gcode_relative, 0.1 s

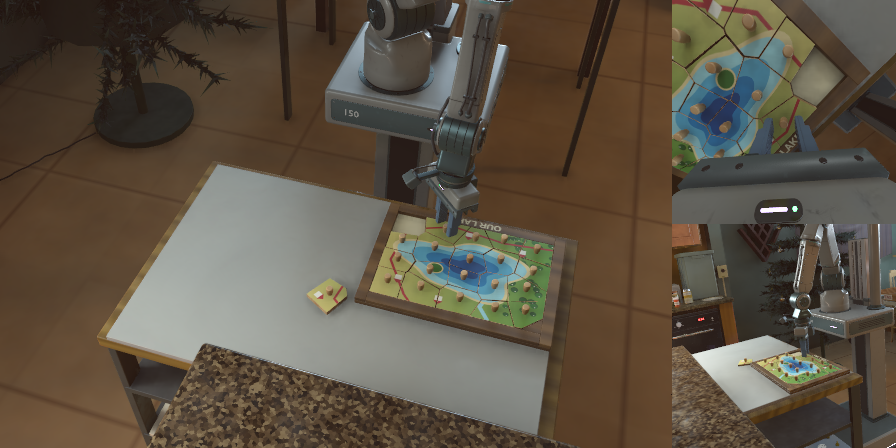R 374 194 831, 0 0 -100, -73 -69 0, 30. Base. Camera 1380 305 1864, -66 -22 -72, -32 95 0

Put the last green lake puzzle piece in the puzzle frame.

G91 G1 X7.0 Y-5.5 Z7.8 A0.0 B0.0 C2.3 S30.2
